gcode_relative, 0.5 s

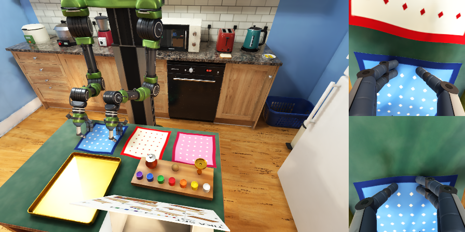R 506 -100 817, -1 0 -100, -100 -1 1, 37, tips 0 -27 145, 12 27 147, -12 27 147. L 507 91 817, -1 0 -100, 100 0 -1, 36, tips 0 27 145, 12 -26 147, -12 -26 147. Base. Camera 1140 531 1534, -77 -12 -63, -16 99 0

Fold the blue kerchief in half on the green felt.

T1 G91 G1 X0.0 Y0.0 Z0.0 A0.0 B0.0 C0.0 S14.3
T1 M100 (thumb) 0.0 13.2 -3.6
T1 M100 (index) 0.0 -11.3 -2.5
T1 M100 (middle) 0.0 -10.6 -2.5
T2 G91 G1 X0.0 Y0.0 Z0.0 A0.0 B0.0 C0.0 S15.8
T2 M100 (thumb) 0.0 -11.5 -3.6
T2 M100 (index) 0.0 10.1 -2.5
T2 M100 (middle) 0.0 10.0 -2.4
